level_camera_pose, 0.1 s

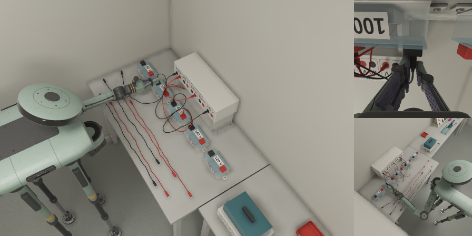R -141 1574 1392, 90 -1 43, -43 2 90, 10. Base. Camera 1669, 0 82 57, 100 0 0
R465894598590499543457502590010 B500500500

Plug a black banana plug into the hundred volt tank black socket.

R465894598590500543457502590021
